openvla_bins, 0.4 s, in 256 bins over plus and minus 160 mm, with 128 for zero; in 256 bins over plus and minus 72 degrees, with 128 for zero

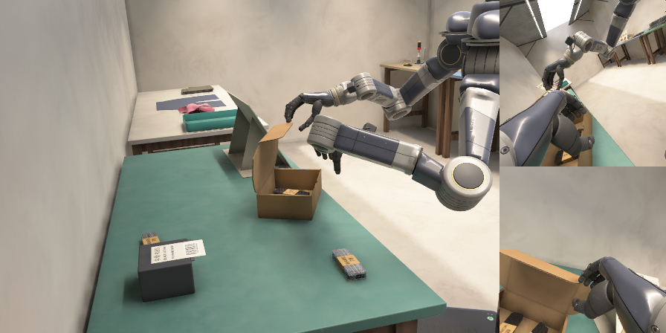R 145 -137 1415, -54 84 9, -83 -55 9, 32, tips 15 24 125, 21 70 126, 4 71 125, -12 71 121, -28 73 109. L 235 -12 1226, 25 70 67, -1 70 -72, 43, tips 15 -18 124, 21 -76 125, 4 -76 125, -13 -77 122, -27 -79 109. Base. Camera 533, -7 -95 -30

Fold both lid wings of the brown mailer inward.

121 126 194 98 130 100 78 128 130 128 128 127 128 128 127 128 128 127 128 128 127 128 122 103 89 125 104 98 95 127 127 128 128 130 128 128 129 128 128 129 128 128 129 128 128 128 128
